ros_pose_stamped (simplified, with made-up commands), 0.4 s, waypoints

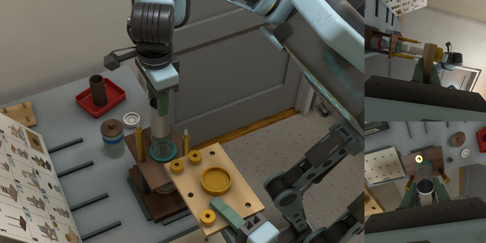R 541 -110 324, 0 0 -100, 1 -100 0, 41. L 545 161 308, 24 -97 0, -1 0 100, 10. Camera 793 544 1066, -28 -59 -75, -90 43 -1
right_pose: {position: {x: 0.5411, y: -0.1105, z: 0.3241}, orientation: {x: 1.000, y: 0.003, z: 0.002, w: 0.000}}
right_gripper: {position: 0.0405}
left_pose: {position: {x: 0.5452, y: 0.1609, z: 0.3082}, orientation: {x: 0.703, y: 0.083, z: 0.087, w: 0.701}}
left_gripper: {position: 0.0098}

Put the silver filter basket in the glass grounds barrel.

right_pose: {position: {x: 0.5382, y: -0.1065, z: 0.3200}, orientation: {x: 1.000, y: 0.003, z: 0.002, w: -0.002}}
right_gripper: {position: 0.0306}
left_pose: {position: {x: 0.5452, y: 0.1605, z: 0.3093}, orientation: {x: 0.700, y: 0.083, z: 0.087, w: 0.704}}
left_gripper: {position: 0.0000}
